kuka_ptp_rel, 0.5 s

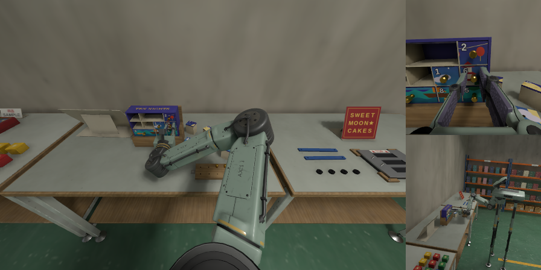R joints 16 107 -115 125 3 -93 -58, 765 296 148, 98 20 -1, 20 -98 -3, 26. Torso joints 619. Base. Head 11 39. Camera 240 17 560, 76 15 -63, 20 -98 0

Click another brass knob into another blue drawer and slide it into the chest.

PTP_REL {A1 5.48, A2 1.51, A3 4.40, A4 9.79, A5 6.98, A6 -2.59, A7 0.83}
